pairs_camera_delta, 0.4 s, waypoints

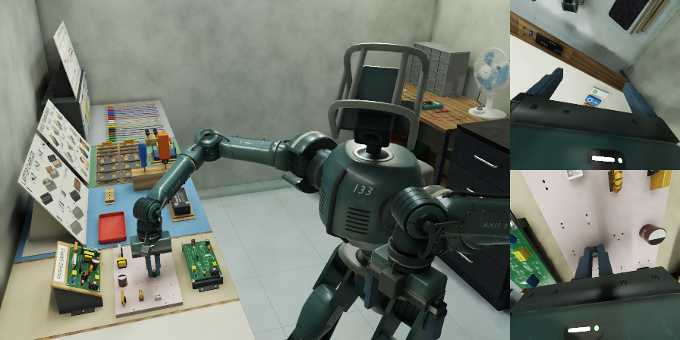R -297 299 1345, 0 91 42, -96 12 -27, 11. L 236 251 755, 0 90 43, 56 36 -75, 110. Base. Camera 865, 0 -90 -43

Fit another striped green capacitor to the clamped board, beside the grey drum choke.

R: position x=+6 y=-24 z=-2 rotation rx=+0.0 ry=+0.1 rz=+0.0 grip=-5 | L: position x=+0 y=+0 z=+0 | base forward=+0 left=+0 turn_left=+0.0
